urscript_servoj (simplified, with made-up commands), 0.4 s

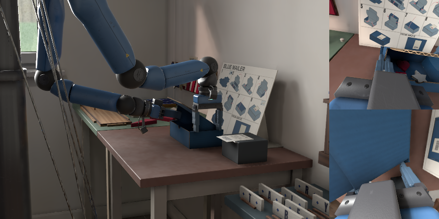R joints -16 25 72 -2 -99 -74, 566 -81 79, 0 -4 -100, 100 0 0, 80. L joints -19 -15 93 -85 -18 88, 527 132 91, 97 -1 -23, -2 -100 -2, 4. Torso joints 721. Base. Camera -81 -1502 427, 32 93 -18, 95 -32 0
right: servoj([-0.2879, 0.4438, 1.2646, -0.0413, -1.7216, -1.2898])
right: rq_move(39)
left: servoj([-0.3346, -0.2595, 1.6153, -1.4788, -0.3142, 1.5280])
left: rq_move(244)
set_torso([0.721])
set_base([0.000, 0.000, 0.0000])

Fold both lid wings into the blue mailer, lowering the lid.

right: servoj([-0.2869, 0.4454, 1.2186, -0.0461, -1.6811, -1.2825])
left: servoj([-0.3322, -0.2551, 1.6158, -1.4610, -0.3061, 1.5102])
left: rq_move(185)
set_torso([0.720])
